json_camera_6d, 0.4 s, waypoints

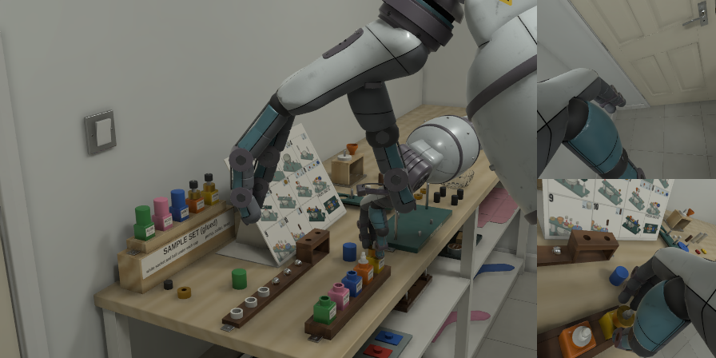R 251 157 1575, 3 95 31, -19 -30 93, 38, tips 21 29 153, 34 87 154, 9 87 155. L 56 17 632, 3 95 31, 100 -2 -4, 119, tips 21 14 152, 30 -130 154, 6 -130 154. Base. Camera 733, -3 -95 -31
{"right": {"position": [0.251, 0.157, 1.575], "rotation": [-0.981, 0.086, -0.174, -0.192, -0.302, 0.934], "gripper": 0.038, "thumb": [0.021, 0.029, 0.153], "index": [0.034, 0.087, 0.154], "middle": [0.009, 0.087, 0.155]}, "left": {"position": [0.056, 0.017, 0.632], "rotation": [0.029, -0.314, 0.949, 0.999, -0.019, -0.036], "gripper": 0.119, "thumb": [0.021, 0.014, 0.152], "index": [0.030, -0.130, 0.154], "middle": [0.006, -0.130, 0.154]}, "base": [0.000, 0.000, 0.000]}

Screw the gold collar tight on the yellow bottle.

{"right": {"position": [0.252, 0.157, 1.576], "rotation": [-0.870, 0.178, -0.460, -0.492, -0.260, 0.831], "gripper": 0.037, "thumb": [0.022, 0.029, 0.154], "index": [0.034, 0.087, 0.154], "middle": [0.009, 0.088, 0.154]}, "left": {"position": [0.055, 0.017, 0.632], "rotation": [0.029, -0.314, 0.949, 0.999, -0.019, -0.036], "gripper": 0.119, "thumb": [0.021, 0.014, 0.152], "index": [0.030, -0.130, 0.154], "middle": [0.006, -0.130, 0.154]}, "base": [0.000, 0.000, 0.000]}
